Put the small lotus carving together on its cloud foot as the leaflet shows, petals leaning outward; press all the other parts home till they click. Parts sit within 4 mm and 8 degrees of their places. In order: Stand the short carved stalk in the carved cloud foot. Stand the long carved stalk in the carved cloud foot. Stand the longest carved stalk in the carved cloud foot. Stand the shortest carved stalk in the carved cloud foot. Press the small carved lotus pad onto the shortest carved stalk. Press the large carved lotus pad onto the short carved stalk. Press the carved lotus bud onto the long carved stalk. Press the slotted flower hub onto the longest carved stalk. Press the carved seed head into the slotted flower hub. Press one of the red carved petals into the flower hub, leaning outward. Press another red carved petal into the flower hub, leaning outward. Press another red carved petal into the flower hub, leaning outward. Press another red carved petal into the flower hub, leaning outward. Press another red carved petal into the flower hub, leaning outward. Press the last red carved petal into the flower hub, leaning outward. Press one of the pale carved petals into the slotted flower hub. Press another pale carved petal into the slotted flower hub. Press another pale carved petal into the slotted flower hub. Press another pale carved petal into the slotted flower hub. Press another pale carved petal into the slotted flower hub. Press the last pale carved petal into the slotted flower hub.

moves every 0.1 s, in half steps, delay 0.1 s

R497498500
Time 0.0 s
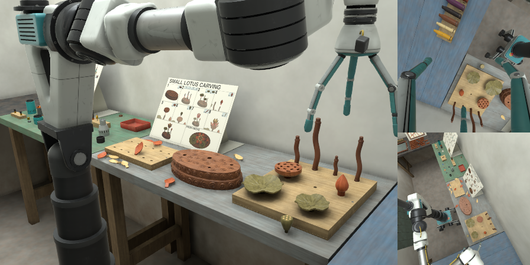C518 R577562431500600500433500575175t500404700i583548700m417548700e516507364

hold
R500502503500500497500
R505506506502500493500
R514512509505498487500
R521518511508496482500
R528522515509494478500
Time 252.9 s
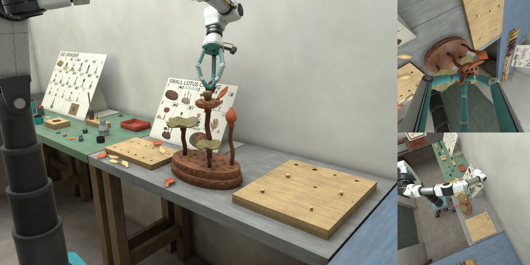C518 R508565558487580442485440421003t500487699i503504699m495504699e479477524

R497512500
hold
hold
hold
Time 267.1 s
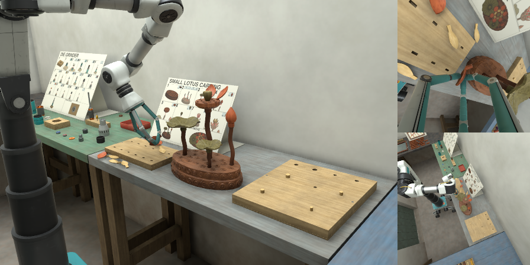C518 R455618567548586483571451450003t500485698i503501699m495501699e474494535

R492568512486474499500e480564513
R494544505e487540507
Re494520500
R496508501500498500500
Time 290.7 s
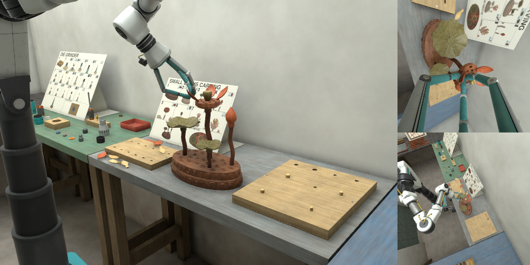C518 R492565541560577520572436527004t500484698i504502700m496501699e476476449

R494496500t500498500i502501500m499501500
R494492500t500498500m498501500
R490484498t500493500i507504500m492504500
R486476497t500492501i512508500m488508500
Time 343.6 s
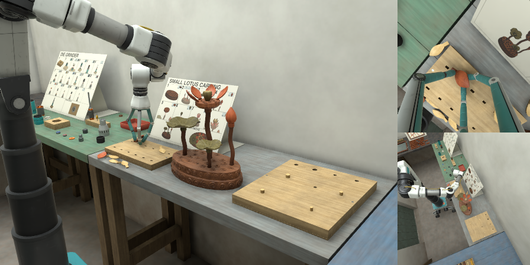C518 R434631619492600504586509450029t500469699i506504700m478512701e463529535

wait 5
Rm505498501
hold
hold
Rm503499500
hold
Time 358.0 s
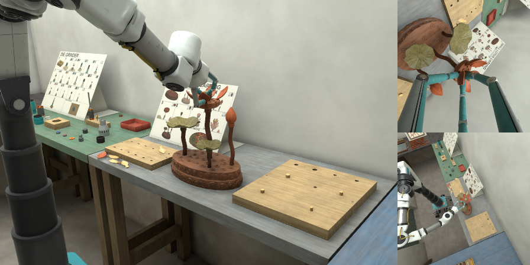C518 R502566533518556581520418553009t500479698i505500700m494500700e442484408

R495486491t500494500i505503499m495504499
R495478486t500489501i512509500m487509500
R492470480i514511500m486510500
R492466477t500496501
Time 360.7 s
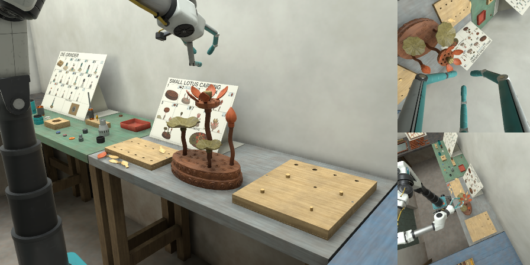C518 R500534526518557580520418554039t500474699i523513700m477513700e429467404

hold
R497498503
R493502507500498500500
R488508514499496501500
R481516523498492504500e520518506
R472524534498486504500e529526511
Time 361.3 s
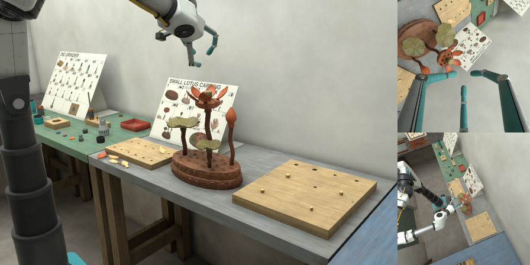C518 R500534527516557581520418554039t500474699i523513700m477513700e430468404

R461532544497482506500e538534514
R453538552495476507500e546538517
R442546558494472508500e554544523
R432554565494468508500e561548531
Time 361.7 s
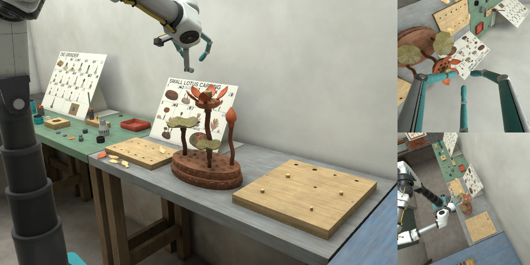C518 R493540534506559581516420557039t500474699i523513700m477513700e436472406

R422560569493464510500e566552537
R411566571490460509500e572556545
R401570572488458508500e576560556
R394574573487454509500
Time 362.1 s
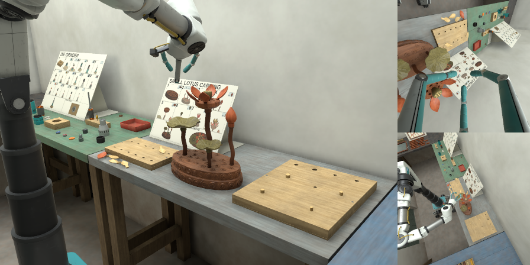C518 R479550545486562577508423563039t500474699i523513700m477513700e446480412

R388578570486452508500
R381580566484450506500
R377582561481448503500
R374584558480446499500
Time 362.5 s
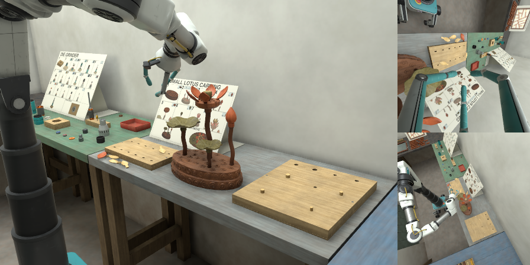C518 R460563555464566566494428569039t500474699i523513700m477513700e460491423

R375584553479446498500
R378584547479446495500
R382582543478446491500
R385578541479446486500
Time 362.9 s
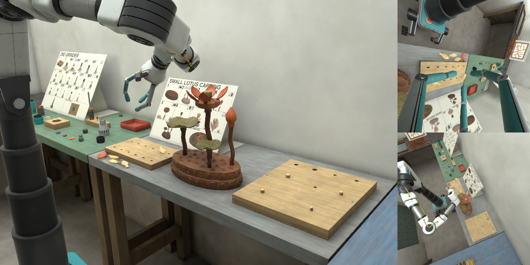C518 R439578563448573544471436571039t500474699i523513700m477513700e471504441

R392576539478448482500e537566643
R399574538481450479500e524566644
R408570539483452475500e514562645
R416564539484454474500e504556646
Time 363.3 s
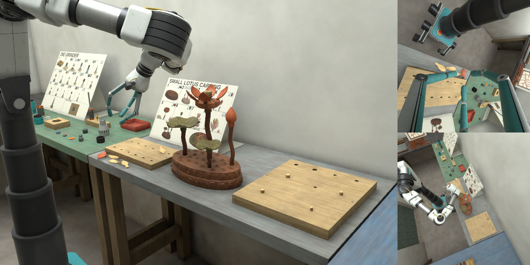C518 R422591567445581520446448565040t500474699i523513700m477513700e478515465

R422558542486458470500e495550646
R429552544489462467500e487544642
R434544547493464466500e479538636
R440538550496468466500e472532632
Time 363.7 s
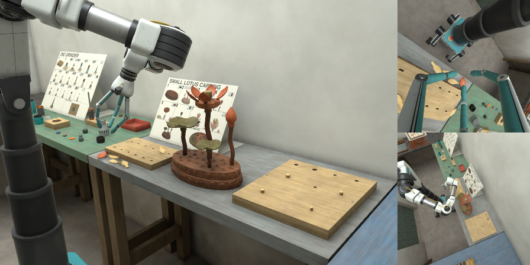C518 R410602573457590501424463553040t500474699i523513700m477513700e478524489

R443530553499470466500e466528626
R447524554500474467500e461522620
R450516555503478468500e457518610
R454512553504480469500e456514600
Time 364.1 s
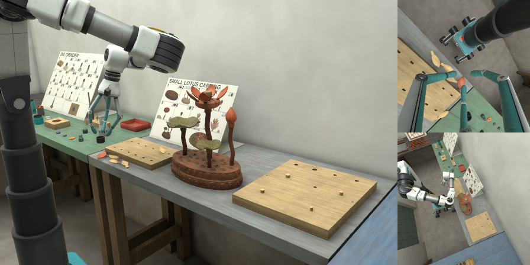C518 R403607581474596494411479540040t500474699i523513700m477513700e473529511

R457506551505482471500e457512592
R460502548505486473500e457508583
R461498544508488476500e459506570
R466496540508490479500e462504559
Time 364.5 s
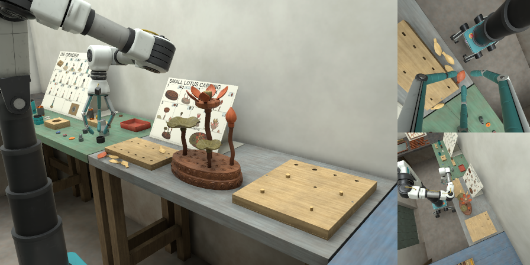C518 R397609590492600495405494530040t500474699i523513700m477513700e464531530

R470496533506492483500e468502548
R476496527506494486500e474500540
R482496522503496489500e480500529
R487496515503496492500
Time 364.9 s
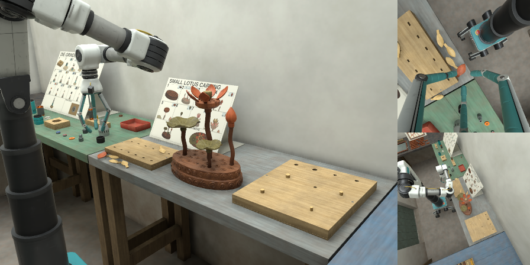C518 R393608595500600498403501526040t500474699i523513700m477513700e460532537

hold
R494498503
hold
hold
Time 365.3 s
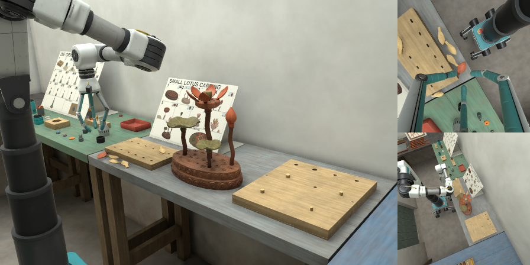C518 R393608597503600499403503525040t500474699i523513700m477513700e458532539

hold
hold
R497500500
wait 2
R497514500
R497530500
R497558500
R497578500
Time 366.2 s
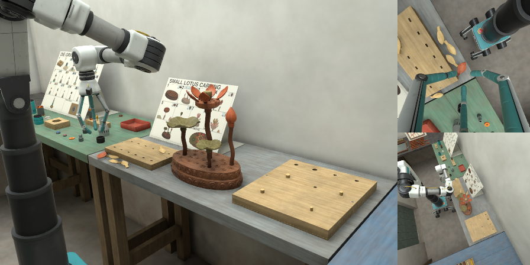C518 R393611597503600499403503525040t500474699i523513700m477513700e458532539

R497592500
R497592500
R496574498
R497552500
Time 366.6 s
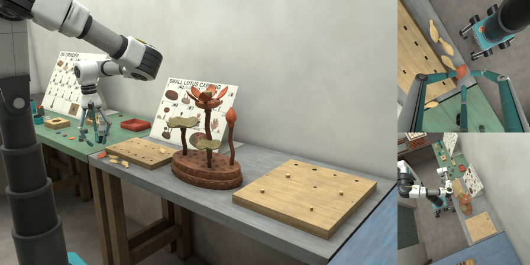C518 R393625597503600499403503525040t500474699i523513700m477513700e455538537

R497528500
hold
hold
hold
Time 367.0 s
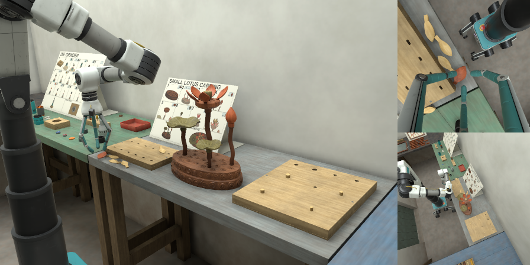C518 R392630597503600499403503525040t500474699i523513700m477513700e453541536

hold
R499508499
R500516500
R500524500
R500528500
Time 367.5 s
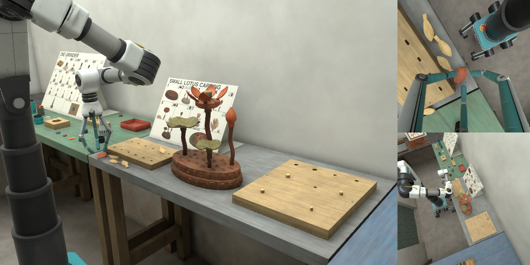C518 R393632596503600499403503525040t500474699i523513700m477513700e453542536

R497526500
R497522500
R496516501
R493510501
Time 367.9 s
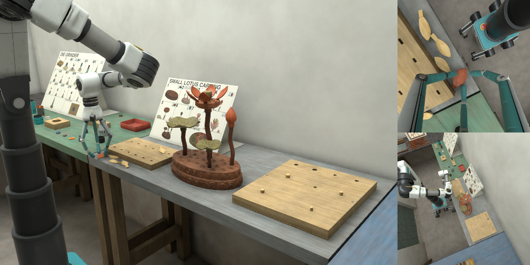C518 R393636596503600499403503525039t500474699i523513700m477513700e452544535

R491506502
hold
hold
hold
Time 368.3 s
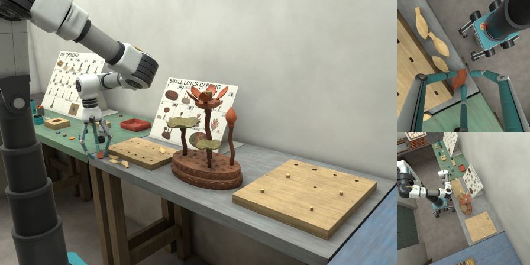C518 R392637597503600499403503525040t500474699i523513700m477513700e451544536

hold
Rt500505500i495497500m505497500
hold
Rt500505500i495497500
Rt500505500i495497500m505497500
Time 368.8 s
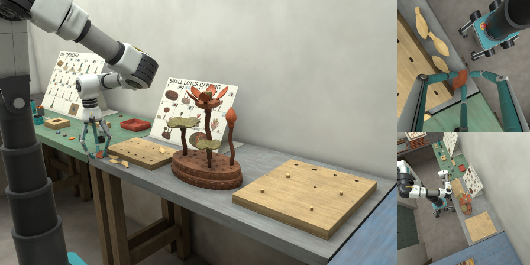C518 R392637597503600499403503525031t500478699i519511700m481511700e451544536

Rt500505500i495497500
Rt500505500i495497500m505497500
Rt500499500i499499500m505497500
Rm505497500
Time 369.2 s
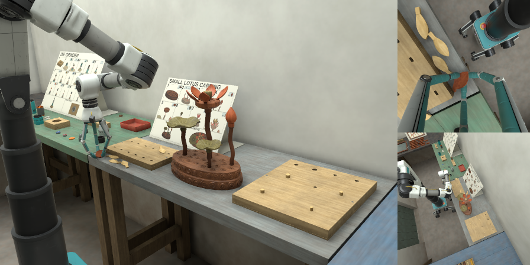C518 R392637597503600499403503525020t500483700i514508700m486508700e451544536

Rm505497500
Rm505497500
Rm505497500
Rm505497500
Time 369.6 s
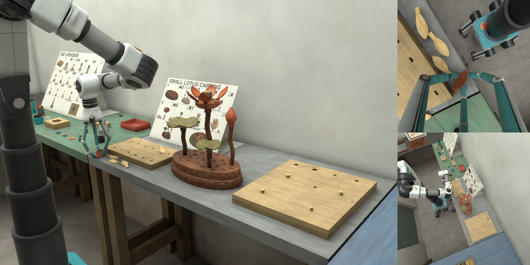C518 R392637597503600499403503525017t500481700i514508700m492505700e451544536

Rt500502500i496498499m502499499
Rt500507498i491495497m506496497
Rt500511497i486492495m511494495
Rt500511496i487493494m512493494
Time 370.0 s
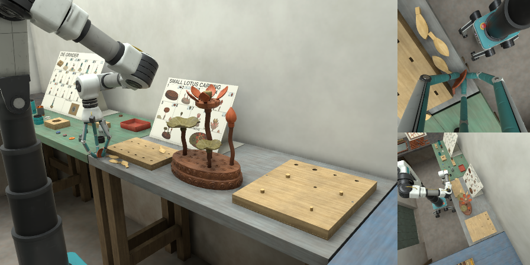C518 R392637597503600499403503525009t500483699i510506699m497502699e451544536

Rm512492494
Rt500509497i490495496
Rm511492495
hold
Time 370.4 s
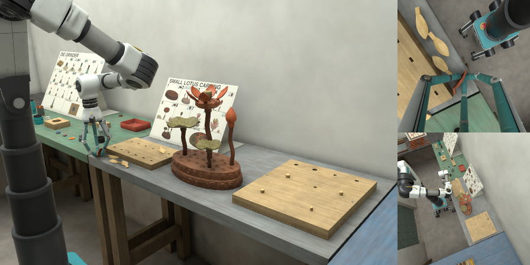C518 R392637597503600499403503525003t500486698i507503697m498502698e451544536

hold
R497492500
R497484500
R497474500
R499468499
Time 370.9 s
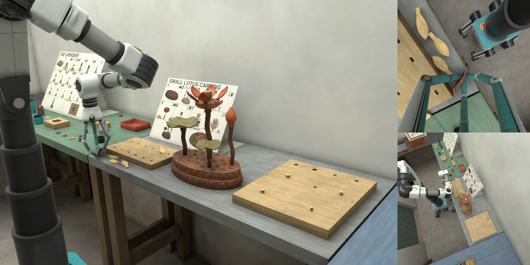C518 R392636597503600499403503525003t500486698i507503697m498502698e451544536

R499466499
R499468499
R497478500
hold
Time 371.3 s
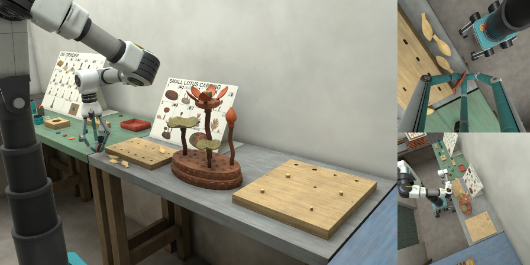C518 R392631596503600499403503525003t500486698i507503697m498502698e453542536

hold
hold
hold
R504494507504504504500
R514492515509510513500
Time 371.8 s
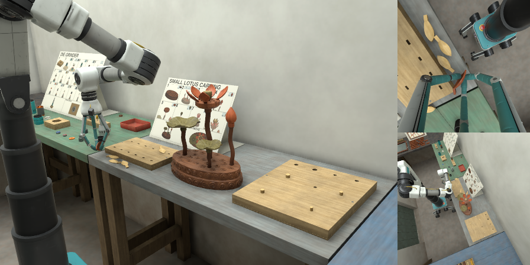C518 R392630596503600499403503525003t500486698i507503697m498502698e453541536

R531490531519522526500e544500435
R549490544527532541500
R565492559533540554500
R574496565534544561500
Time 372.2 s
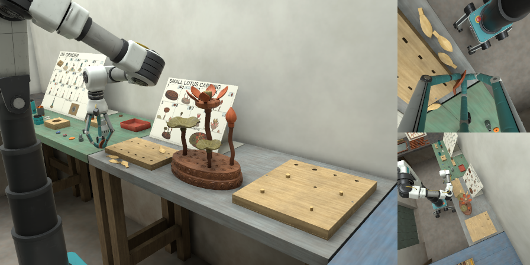C518 R395628601491599507406489534003t500486698i507503697m498502698e458542528

R571504560532540558500
R560510551526534549500
R541514536518522532500
R522516521
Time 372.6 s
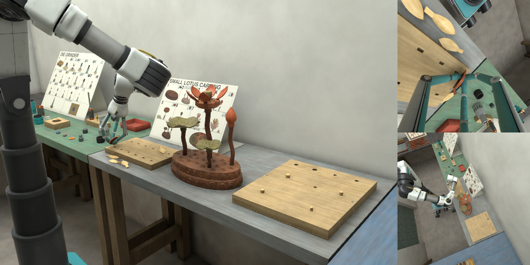C518 R405628612464589528425455548003t500486698i507503697m498502698e462547510

R507512510505506506500
hold
hold
hold
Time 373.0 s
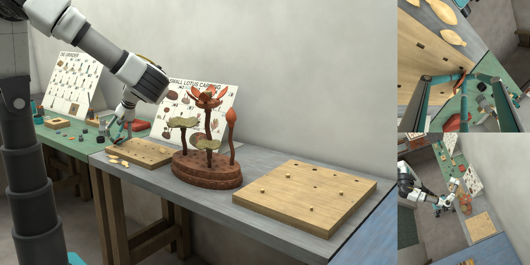C518 R407630615460585534431447550003t500486698i507503697m498502698e460549507

hold
R497498500t500506498i492496497m509494496
R499496499t500502500i497499499m503498499
Rt500499500i501500500m499500500
R503496497t500499500i501501500m499501500
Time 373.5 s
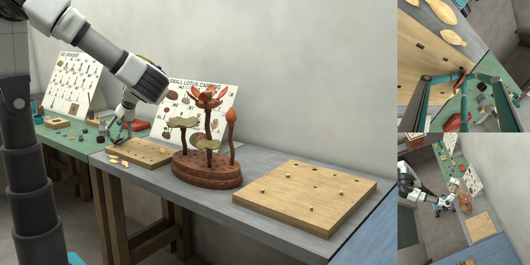C518 R407630615460585534431447550005t500485699i507504698m498502699e460549507

R506498495t500498500i501501500m498501500
R509498492t500498500i502501500
R510494491t500494500i506503500m493503500
R510490491t500488500i512507501m483509500
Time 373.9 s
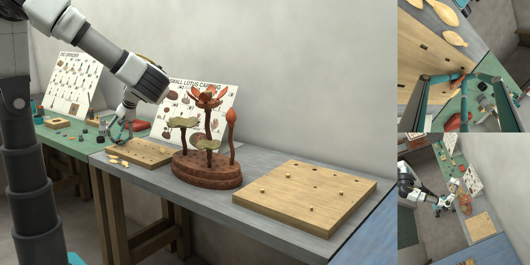C518 R409629614460585534431447550010t500482699i509505698m496504699e461549506

R507482493t500485501i515509502m480511501
R503474494t500491501i511507501m485508501
R500472497501498499500t500495501
R499472499502494496500t500501500i502502500
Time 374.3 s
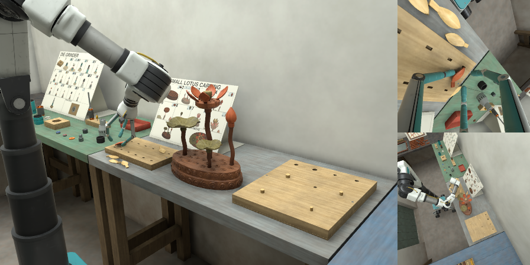C518 R410626613460585535431447550046t500467700i525514699m475514700e462548504

R499474501503482486500t500502500i501501500
R497476503505468476500
R496482504507450463500
R494486505509436454500e516454562
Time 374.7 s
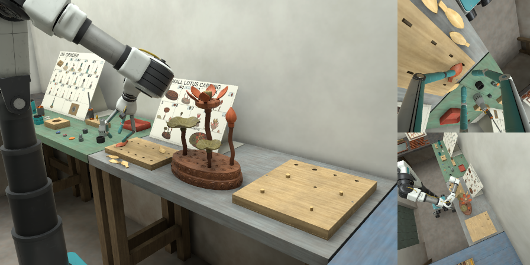C518 R411623613463587532422452540047t500469700i526515699m474515700e464545505

R494492505506424448500
R497494506505418446500
R497496506501416448500
R497496506496416449500
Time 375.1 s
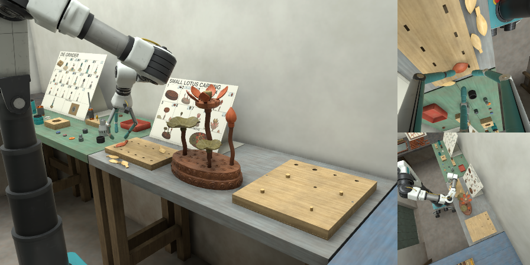C518 R411622613477595524403477501047t500469700i526515699m474515700e466538516

R496496504494414452500
R494498505488414454500
R496502504486420458500
R496506504484428465500
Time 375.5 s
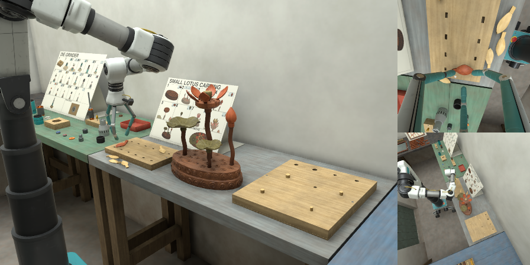C518 R412622613495599513411501455047t500469700i526515699m474515700e465531530

R497508503488446475500
R499510501491464484500
hold
hold
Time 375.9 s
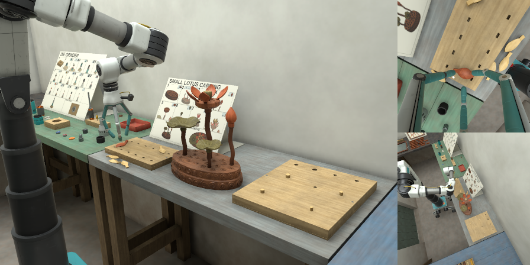C518 R412624613505600507429509430047t500469700i526515699m474515700e461526540

hold
hold
R499500501500496500500
R499502501500490500500
R500508500501484499500
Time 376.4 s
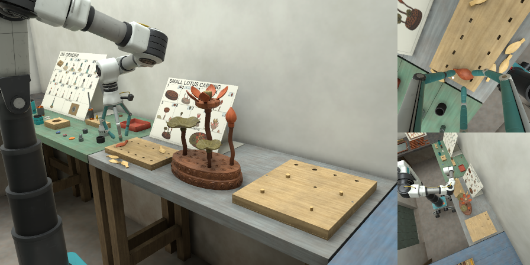C518 R412624613506600507431509428047t500469700i526515699m474515700e460526541

R501516499500480497500
R501522499500482497500
R500526500500484500500
R499526501
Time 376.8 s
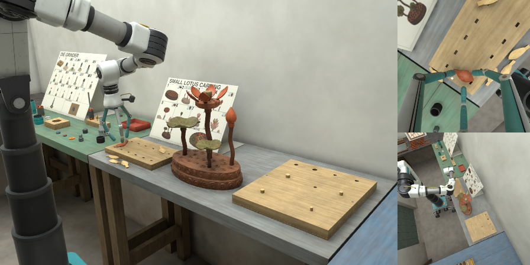C518 R413627613506600507439510422047t500469700i526515699m474515700e460526541

R497522500
R497518500
R497512500
hold
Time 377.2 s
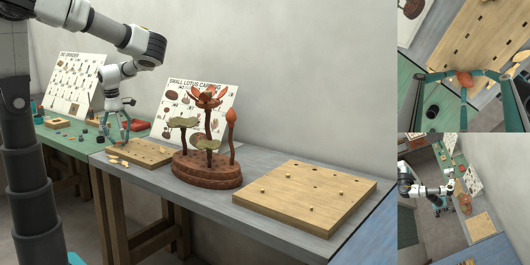C518 R413630613505600508441509420047t500469700i526515699m474515700e459528541

hold
hold
R497500500
hold
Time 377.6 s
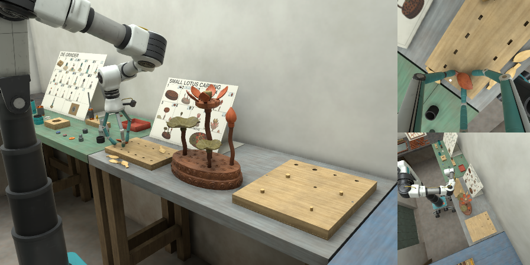C518 R413631613505600508441509420047t500469700i526515699m474515700e459529540

hold
Ri496497501m505497500
Ri497498501m503498501
Ri497498501m503498501
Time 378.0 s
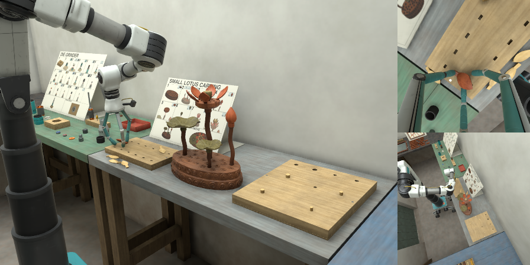C518 R413631613505600508441509420043t500469700i523513700m478513700e459529540

Ri497498501m503498501
Ri496498501m504498501
Ri496498501m505498501
Ri495497500m505497500
